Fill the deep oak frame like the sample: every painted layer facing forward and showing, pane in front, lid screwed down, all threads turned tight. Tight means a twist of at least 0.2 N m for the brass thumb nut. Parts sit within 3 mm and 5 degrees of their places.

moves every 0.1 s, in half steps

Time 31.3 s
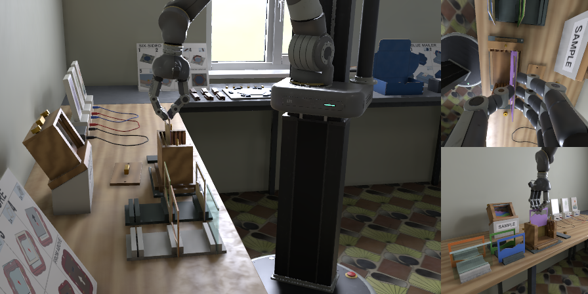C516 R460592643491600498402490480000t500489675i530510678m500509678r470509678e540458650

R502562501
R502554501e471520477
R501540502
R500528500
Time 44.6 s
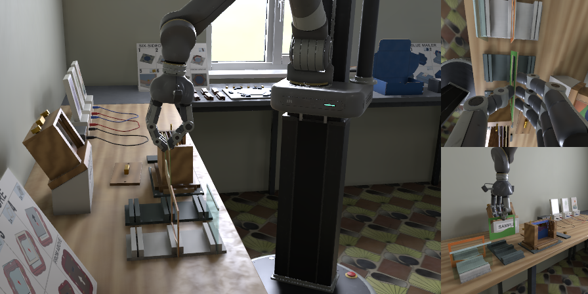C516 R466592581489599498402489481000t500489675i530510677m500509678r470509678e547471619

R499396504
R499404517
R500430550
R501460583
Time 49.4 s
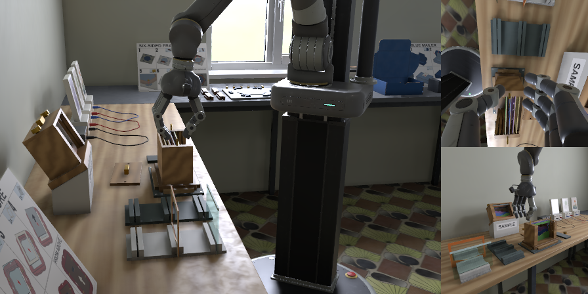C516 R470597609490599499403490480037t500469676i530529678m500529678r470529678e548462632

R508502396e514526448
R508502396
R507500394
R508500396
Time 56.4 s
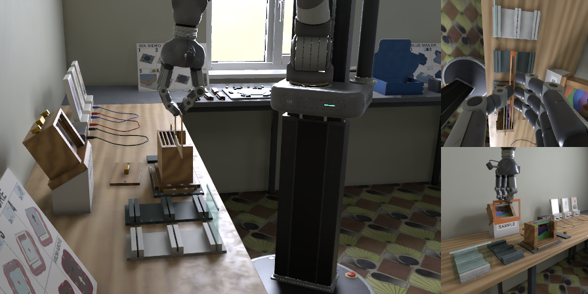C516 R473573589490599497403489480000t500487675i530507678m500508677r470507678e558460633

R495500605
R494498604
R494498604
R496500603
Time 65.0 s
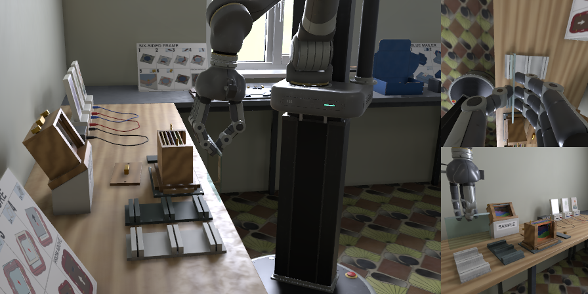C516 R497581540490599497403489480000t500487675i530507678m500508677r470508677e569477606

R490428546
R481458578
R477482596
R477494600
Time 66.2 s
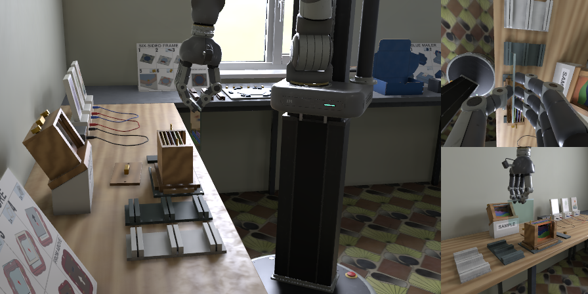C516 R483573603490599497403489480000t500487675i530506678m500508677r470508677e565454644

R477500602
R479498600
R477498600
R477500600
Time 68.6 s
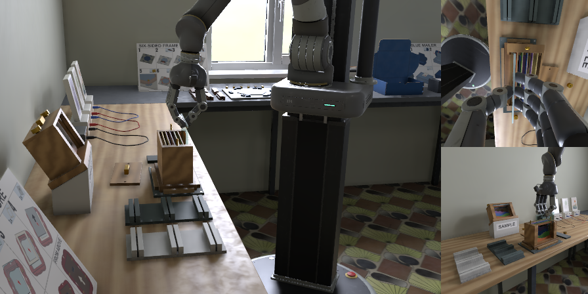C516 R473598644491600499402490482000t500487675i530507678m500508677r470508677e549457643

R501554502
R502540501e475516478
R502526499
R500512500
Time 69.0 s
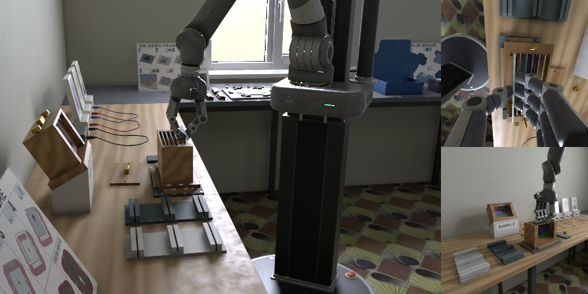C516 R473606644490600499402490482000t500487675i530506678m500508677r470508677e543461638

hold
hold
hold
Rt500509496i500493497m500496499r500495498
R500494500t500499500i500499500m500499500r500499500
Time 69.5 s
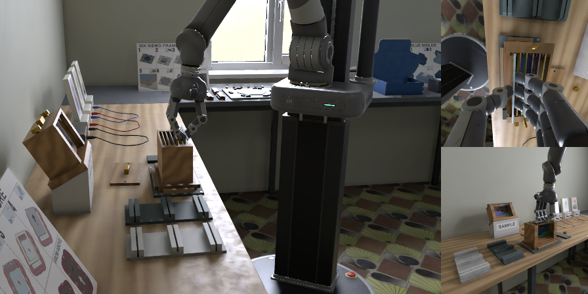C516 R473606644490599498402490482000t500486675i530507678m500508677r470508677e542461638

R500474500t500499500i500502500m500501500r500502500
R500454500t500498500i500503500m500503500r500503500
R502450499t500497500i500504500m500504500r500504500
R500458500t500492500i500512500m500510500r500509500
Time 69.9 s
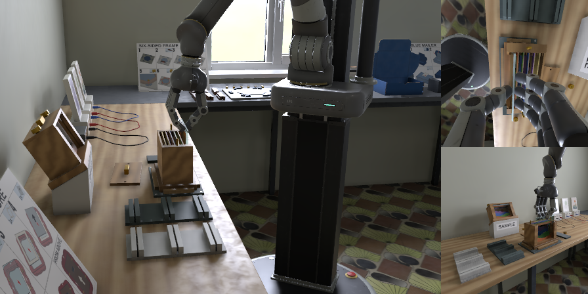C516 R473599644490599498402490482002t500484675i530509678m500510677r470510678e548457642

R500476500t500484500i500515499m500516500r500516500
Rt500477500i500522500m500521500r500524500
Rt500479500i500518500m500519500r500522500
Rt500487500i500517500m500516500
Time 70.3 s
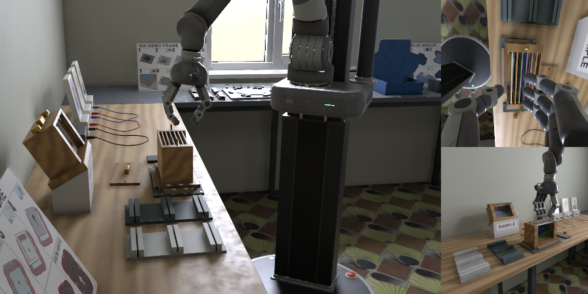C516 R473595644490599498402490482044t500463676i530531678m500531677r470533678e550456644

Ri500510500r500507500
hold
Ri500503500m500502501r500502501
Rt500492503i500514503m500508503r500514503
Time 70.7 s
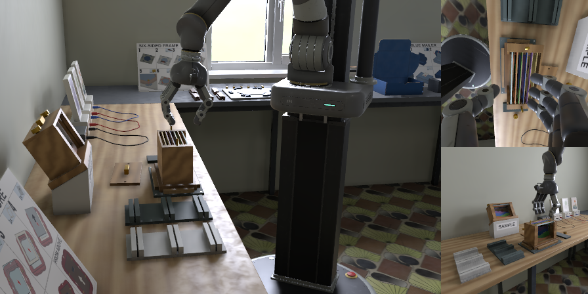C516 R473595644490599498402490482059t500458676i530540678m500540678r470540678e550456644

Rt500476505i500535503m500523504r500535503
Rt500460503i500557494m500536502r500557494
Rt500459498i500566479m500536499r500566479
Rt500473496i500541483m500528496r500548478
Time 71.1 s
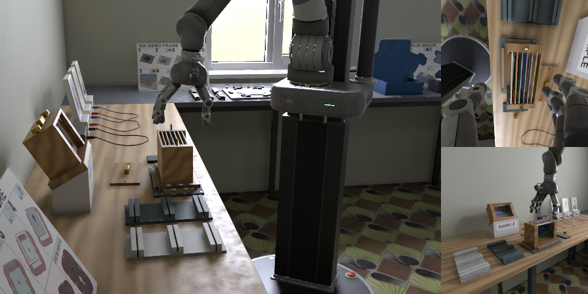C516 R473595644490599498402490482129t500423680i530598674m500575682r470598675e550456644

Ri500521487
Rt500491497i500512491m500507498r500510492
Rt500495498
R496498501t500502499m500496500
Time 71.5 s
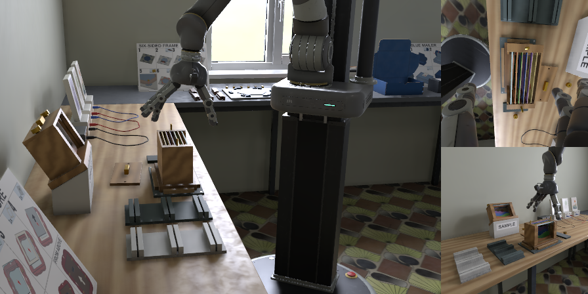C516 R473595644490599498402490482152t500408677i530621660m500590678r470623659e550456644

R482486503t500512500m500488500
R463476509
R438482518499502498500t500510499m500490499
R417492524501502498500t500508499m500490499
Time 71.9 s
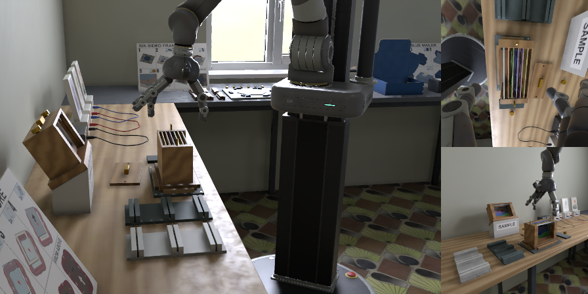C516 R465591646490600498402490483134t500420677i530624657m500577678r470624657e546458642

R407500524501502498500t500507500m500489500
R407500524499504498500t500506500m500488500
R408500526t500507499m500488500
R408506526500502500500t500507499m500488500
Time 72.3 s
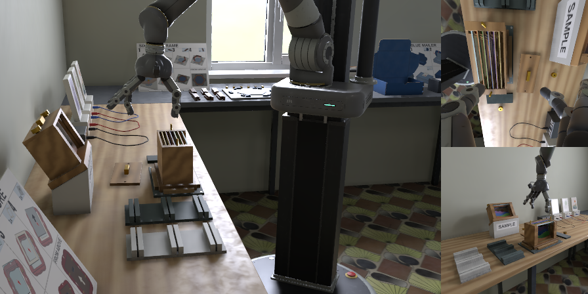C516 R444591652493600499401493485111t500428676i530624657m500562678r470624657e530467637

R412524525500502500500t500508500m500488500
R422544524500504500500t500508500m500488500e422562489
R443566518499504498500t500509500m500488500
R465584510500504500500t500510500m500488500
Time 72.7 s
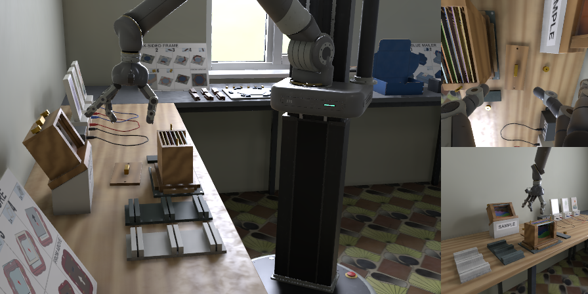C516 R428600657496600499401496487088t500437676i530624657m500548678r470624657e512480635

R484588502t500510500m500488500
R496584499501502502500t500510500m500489500
R501566498500502500500t500509500m500495500
R502546499t500511500m500496500
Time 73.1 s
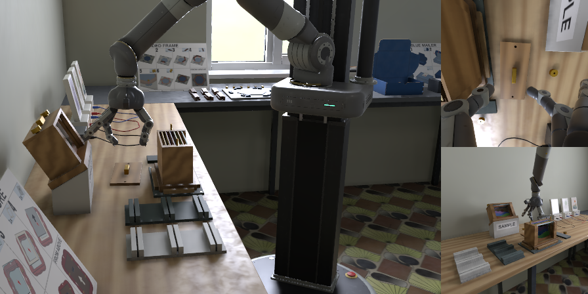C516 R425618657497600500401497489064t500448676i530624657m500535678r470624657e504490634

R502522499t500512500
Rt500512500
Rt500501499m500496499
Rt500507499i500496503m500487497r500498502
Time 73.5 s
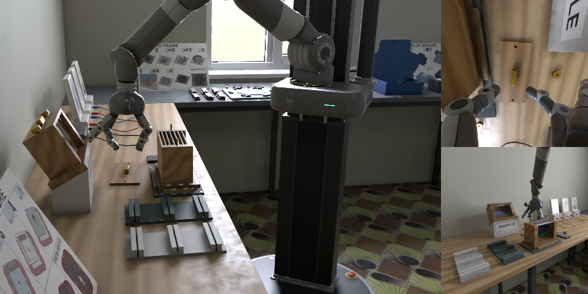C516 R425621657496600500401496489051t500459676i530624657m500534678r470624657e503492634

R500504500t500505500i500500499m500496500r500500499
R500520500t500505500i500501499m500497501
R498540499t500504500m500498501
R498550499t500505500
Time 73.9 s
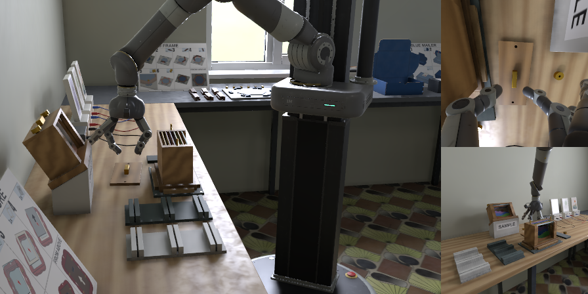C516 R425626657496600500401496489040t500463676i530624657m500526678r470620661e501494634

R499550498m500496500
R499542498t500505500m500496500
R500536500t500504500m500496500
R500532500t500504500m500496500
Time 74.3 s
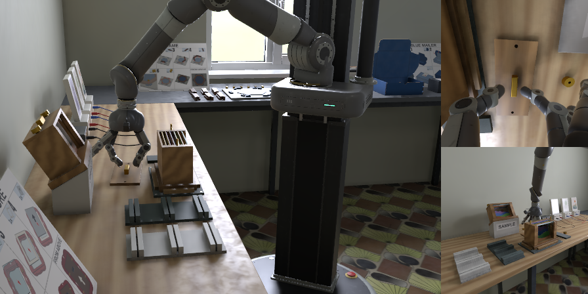C516 R425636657496600500401496489029t500469676i530624657m500522678r470619662e497500634

R500528500t500504500m500496500
R500516500t500504500m500496500
Rt500504500m500496500
Rt500504500m500496500
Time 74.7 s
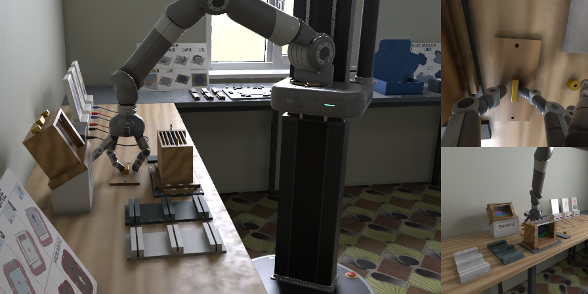C516 R425639657497600500401496489021t500472676i530624657m500517678r470619662e496502634

Rm500501500
Rt500504500
Rt500504500
Rt500504500
Rt500504500
Rt500504499i500499501m500493498r500504496
Rt500509497i500493506m500485494r500501499
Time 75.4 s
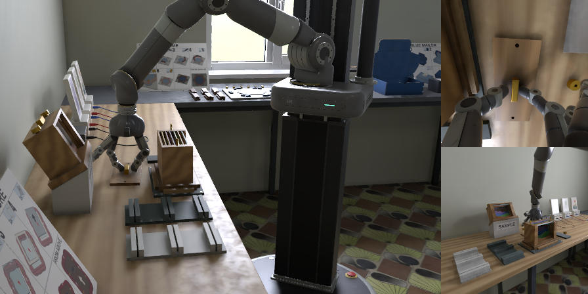C516 R425639657497600500401497489017t500477675i530624657m500517678r470619662e496502634

Rt500513495m500478491r500497502
Ri500492506r500495504
Rt500510497i500492506r500495504
Ri500492506r500497502
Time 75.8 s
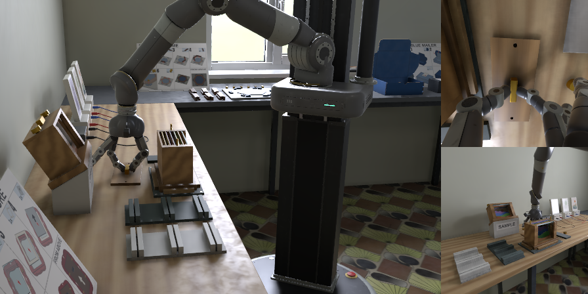C516 R425639657496600500401496489009t500481674i530616664m500513676r470612668e495502634

Ri500492505r500498502
Ri500492505m500482492r500498501
Ri500492505r500498501
Ri500492505
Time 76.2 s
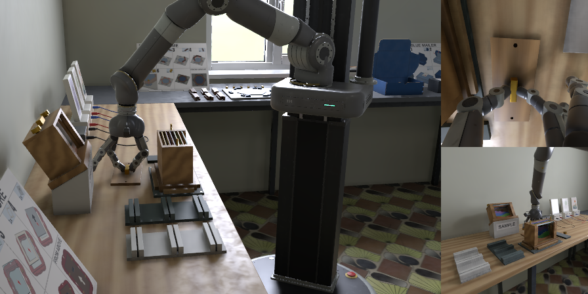C516 R425639657496600500401496489008t500481674i530605671m500513676r470606672e495502634

R502498499i500492504
R502476499
R500450500t500510496i500496502m500481492e521474492
R498428501t500511496i500496501
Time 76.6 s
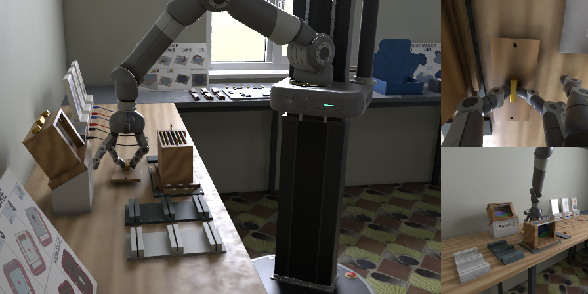C516 R425634657496600500401496489008t500481675i530597675m500512676r470603674e498499633

R500418500500498500500
R500404500
R500394500500498500500
R500392500
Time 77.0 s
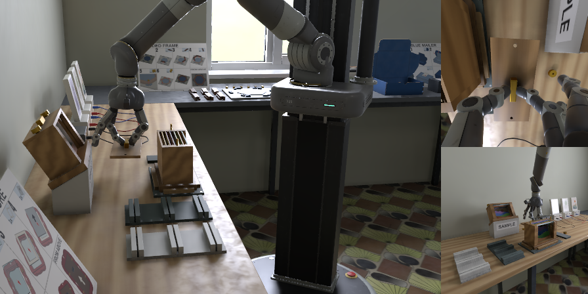C516 R425614657495600499401495488008t500481675i530594676m500512677r470603674e506487634

R498392501501498498500
R498392501501496498500
R500392500
R507392496499496498500e540462507
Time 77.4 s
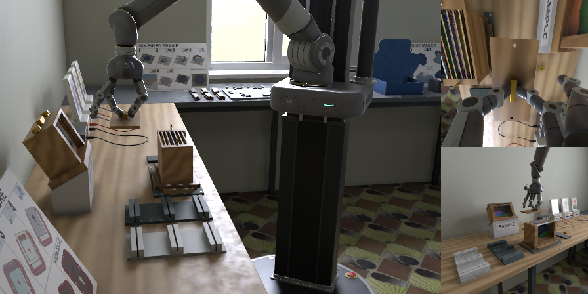C516 R425590657495600500401495486008t500481675i530594676m500512677r470603674e515477637

R515396487e543462506
R537422471501498498500
R559456458502498499500
R567508450500496500500
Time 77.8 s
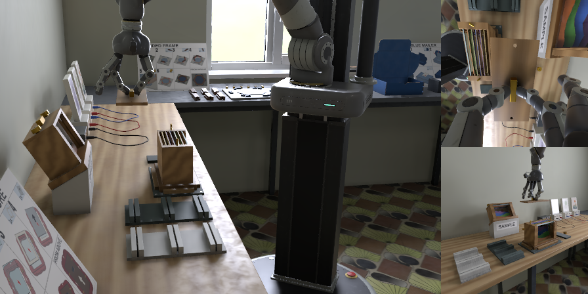C516 R433574651495600499401495484008t500481675i530594676m500512677r470603674e527468638

R563550453499496498500
R551576460
R543578469501498498500
R533564478
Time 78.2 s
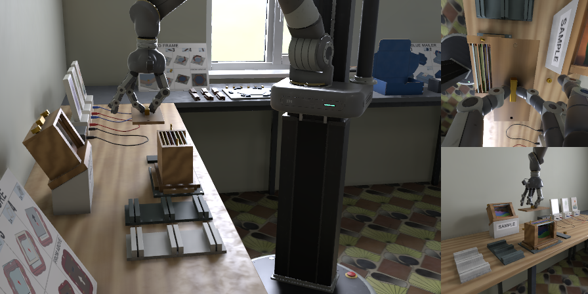C516 R445588642496600500402496481008t500481675i530594676m500512677r470603674e532467634

R523544485500498500500
R510520493
R503504497
hold
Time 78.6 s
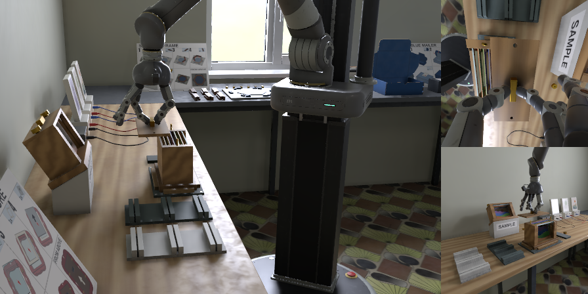C516 R448595640496600500402496480008t500481675i530594676m500512677r470603674e531469633

hold
hold
hold
hold
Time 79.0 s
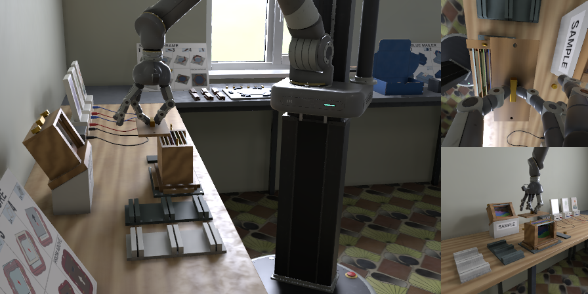C516 R448595640496600500402496480008t500481675i530594676m500512677r470603674e531469633

R524500505
R548500509
R562500512
R562502513
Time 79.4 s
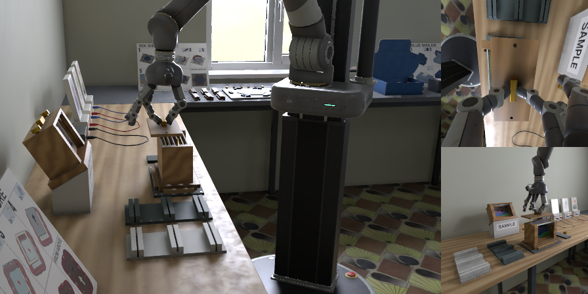C516 R458595642496600499402496481008t500481675i530594676m500512677r470603674e537464635

R549506511e530484510
R533508507
R516506504
hold
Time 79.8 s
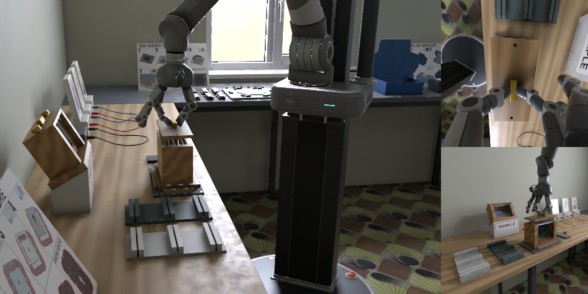C516 R464597644496600499402496481008t500481675i530594676m500512677r470603674e541462637

hold
hold
R502504499500502500500
R502508499
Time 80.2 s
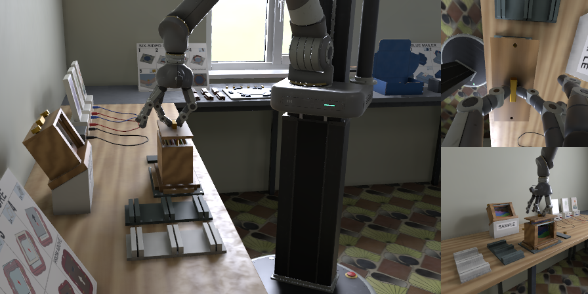C516 R465597644496600500402496481008t500481675i530594676m500512677r470603674e541462637

R502510499
R500510500
R500514500
R500520500
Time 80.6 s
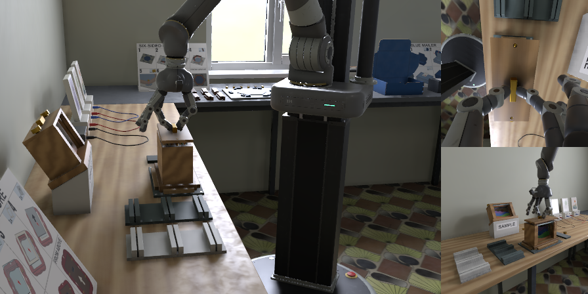C516 R465601644496600500402496481008t500481675i530594676m500512677r470603674e539463636

R500520500
R500514500
R500506500
hold
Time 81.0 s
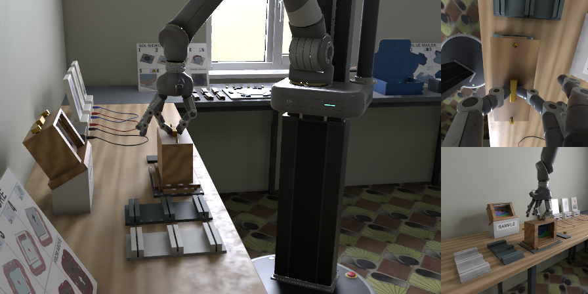C516 R465603644496600500402496481008t500481675i530594676m500512677r470603674e537465635

hold
Rt500506498m500491496r500503498
Rt500501500m500499500r500501500
R500500500t500498500m500501500
R500498500t500497500m500502500
R500492500t500496500m500503500r500501500
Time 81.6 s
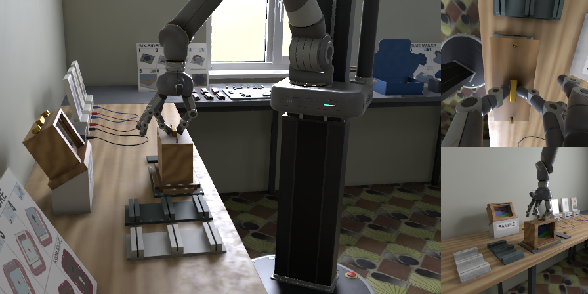C516 R465603644496600500402496481012t500479675i530594676m500514677r470603674e537465635

R500484500t500491500i500509496m500511500r500506496
R499468504500498500500t500483501i500519490m500520501r500512492
R498456515500492500500t500482501m500521501r500516488
R492458546500478500500t500488501i500519488r500514490
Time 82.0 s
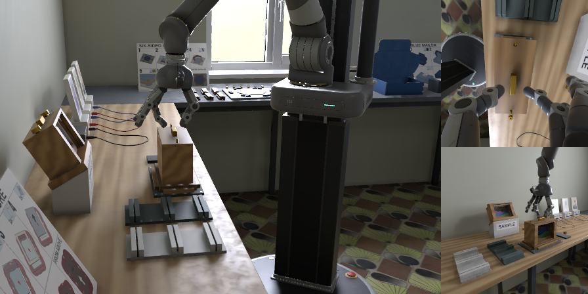C516 R464596645496600499402496479043t500465676i530609668m500532678r470612668e541462638

R483472578500466500500i500512491m500508500r500507495
R478486598499460498500t500497500i500509492r500505496
R479496602501458498500i500504496r500505495
R479500602502458499500i500505496r500505496
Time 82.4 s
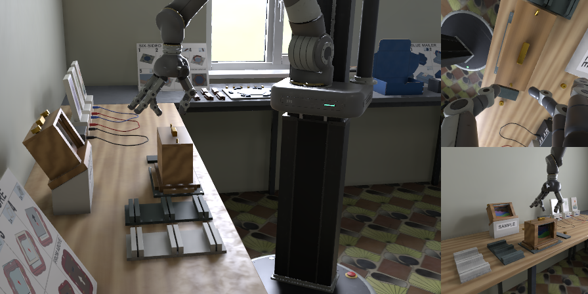C516 R460592665497600498413496451057t500459676i530619662m500539678r470620661e536459649

R479500602502458499500i500508493r500505496
R480500604502458499500i500505496
R478500604500458500500
R480504604500456500500e457514539
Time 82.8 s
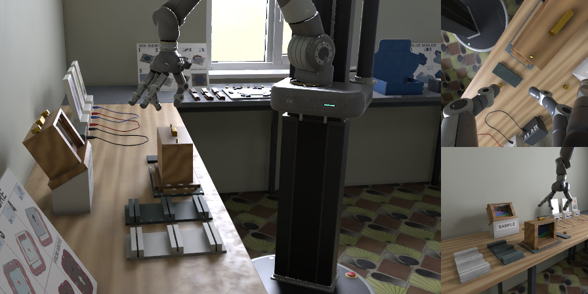C516 R456592685498600498430497428058t500458676i530624657m500540678r470624658e528461659

R479512602502454501500r500501499
R480532591502450501500
R484554582502444499500
R489576557500444500500
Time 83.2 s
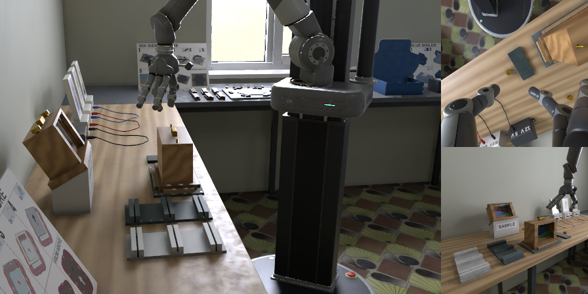C516 R451599708500600498467498406058t500458676i530624657m500540678r470625657e516467669

R492592531501450502500
R498598513502456501500
R501594502502460501500
R499574498501468502500
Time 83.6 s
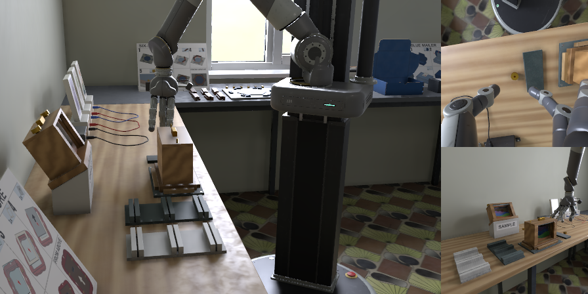C516 R451621713501600498502498400058t500458676i530624657m500540678r470625657e504477678

R501550498501478504500
R502524499
R500506500501498502500
hold
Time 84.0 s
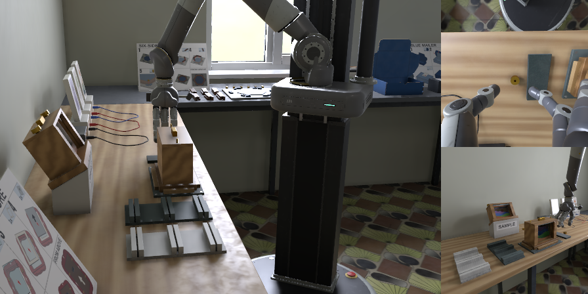C516 R450627713500600498513498401058t500458676i530624657m500540678r470625657e501480680

hold
hold
R499518498t500505500m500495500
R499536496e479524500
R499540496t500505500m500495500
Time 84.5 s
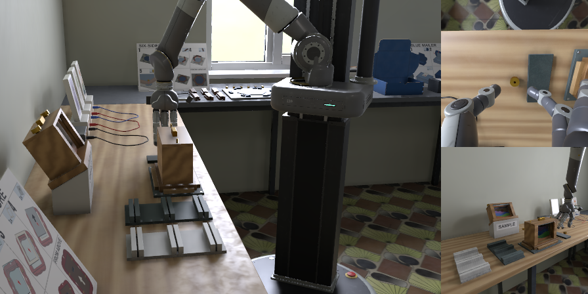C516 R450631712500600498512498401052t500461676i530624657m500536678r470625657e499483680

R499534498t500505500m500495500
R500530500t500505500m500495500
R500528500t500505500m500495500
R499526498t500505500m500495500
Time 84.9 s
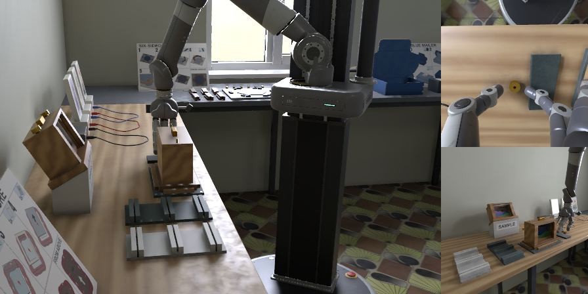C516 R450639712500600498513498401041t500466676i530624657m500531678r470625657e495487682

R500522500t500505500m500495500
R502514501t500505500m500496500
Rt500505500m500496501
Rt500505500m500496501
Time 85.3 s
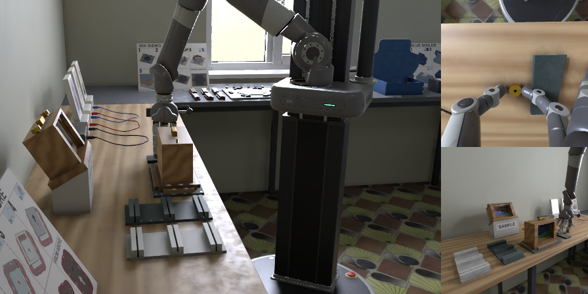C516 R450641712500600498512498401030t500471676i530624657m500524678r470625657e494489683

Rt500505500m500495500
Rt500505500m500494500
Rt500505500m500494500
Rt500501499m500498499
